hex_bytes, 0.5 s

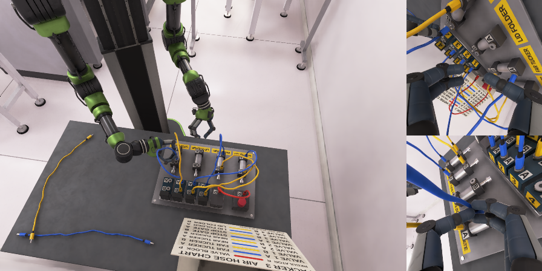R -103 972 464, 80 58 -10, -40 41 -82, 0, tips 0 -8 128, 12 4 133, -12 2 128. L 12 932 537, -14 64 -76, 79 53 31, 31, tips 0 24 129, 12 -24 130, -12 -24 130. Base. Camera 1073, 2 86 51, 100 -2 0

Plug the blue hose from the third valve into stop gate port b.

7DF81081B800800800FFF800800800800800800800800800800800800800800800C0D800800800800800800800800800800800800
